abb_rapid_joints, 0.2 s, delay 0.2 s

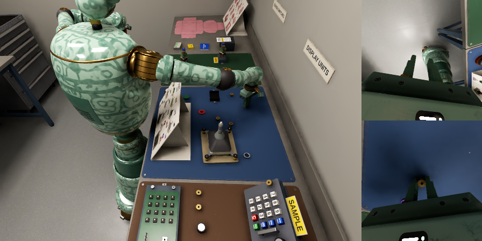R joints 65 52 -82 47 -116 80 -99, 497 -524 18, 0 0 -100, -94 33 0, 20. L joints 101 64 -105 117 118 -97 79, 400 301 191, 0 0 -100, -7 -100 0, 30. Torso joints 417. Base. Camera -462 -746 848, 56 42 -71, 55 -83 -5
T_ROB_R: MoveAbsJ [65.4,51.8,-81.7,46.9,-115.9,80.2,-99.1], vmax, fine, tool0;
T_ROB_R: g_MoveTo 19.8;
T_ROB_L: MoveAbsJ [100.8,64.0,-105.3,117.5,117.8,-96.8,78.7], vmax, fine, tool0;
T_ROB_L: g_MoveTo 30.2;
Set_torso [417.0];
Set_base [0.0,0.0,0.0];

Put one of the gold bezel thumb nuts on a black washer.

T_ROB_R: MoveAbsJ [68.4,56.6,-83.0,59.6,-119.1,84.0,-92.0], vmax, fine, tool0;
T_ROB_R: g_MoveTo 13.8;
T_ROB_L: MoveAbsJ [100.8,64.1,-105.3,117.5,117.8,-96.7,78.6], vmax, fine, tool0;
